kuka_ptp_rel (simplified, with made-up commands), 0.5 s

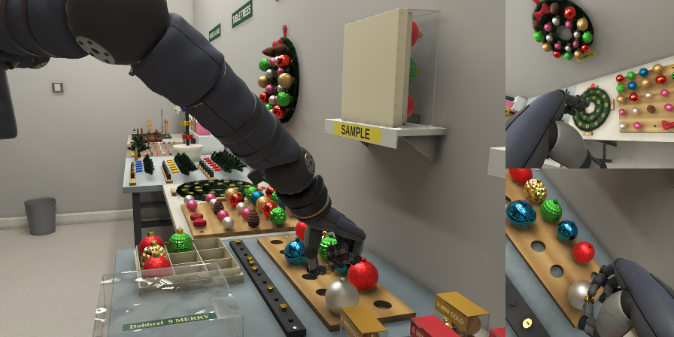R joints 53 87 -89 91 64 -19 31, 455 -550 70, 0 0 -100, 99 -13 0, 2, tips 18 33 106, 19 58 108, 7 43 69, -10 41 61, -22 40 55. L joints 92 42 -64 107 66 -97 57, 559 170 427, 0 0 -100, -100 0 0, 96, tips 15 12 123, 21 -106 124, 4 -106 125, -13 -107 122, -28 -104 102. Torso joints 763. Base. Camera -111 -965 377, 68 72 -18, 73 -69 0

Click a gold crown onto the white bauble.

R: PTP_REL {A1 7.14, A2 -4.19, A3 -7.22, A4 -6.71, A5 8.05, A6 0.89, A7 -7.51}
R: GRIP(0.0)
L: PTP_REL {A1 -0.10, A2 -0.02, A3 -0.07, A4 -0.02, A5 -0.10, A6 0.09, A7 0.01}
SET_torso({t1 0.9})
